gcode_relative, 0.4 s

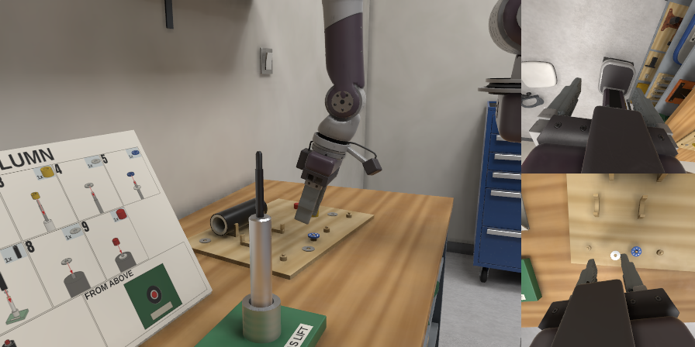R 104 -532 93, 3 -31 -95, -100 -8 -1, 45. L 382 157 231, 0 0 -100, 0 -100 0, 94. Base. Camera 879 -250 356, -88 -43 -22, -44 90 -2

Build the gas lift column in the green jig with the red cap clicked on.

T1 G91 G1 X-87.3 Y-26.2 Z-9.5 A6.8 B0.3 C-12.5 S41.3
T2 G91 G1 X-0.7 Y-0.1 Z0.3
